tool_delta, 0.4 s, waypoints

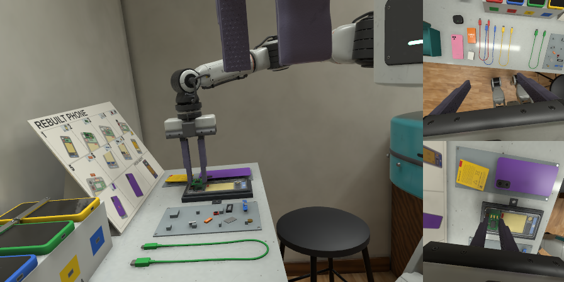R -68 266 793, 0 100 -1, 100 0 -7, 27. L 36 -13 227, 0 100 0, -16 0 99, 128. Camera 313, -2 21 98, 99 11 0

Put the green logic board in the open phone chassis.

R506502503500501500497 L500500500500500500500
